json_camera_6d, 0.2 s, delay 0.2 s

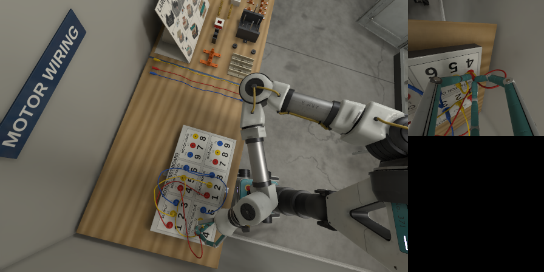R -17 378 701, -56 58 59, -50 33 -80, 8, tips 0 -20 200, 6 -1 195, -6 -1 195. Base. Camera 847, 12 -24 -96
{"arm": {"position": [-0.017, 0.378, 0.701], "rotation": [0.657, 0.746, -0.107, -0.502, 0.326, -0.801], "gripper": 0.008, "thumb": [0.000, -0.020, 0.200], "index": [0.006, -0.001, 0.195], "middle": [-0.006, -0.001, 0.195]}, "base": [0.000, 0.000, 0.000]}

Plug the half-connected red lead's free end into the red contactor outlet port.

{"arm": {"position": [-0.015, 0.374, 0.685], "rotation": [0.657, 0.746, -0.107, -0.501, 0.327, -0.801], "gripper": 0.022, "thumb": [0.000, -0.020, 0.199], "index": [-0.015, -0.006, 0.186], "middle": [0.015, -0.006, 0.186]}, "base": [0.000, 0.000, 0.000]}
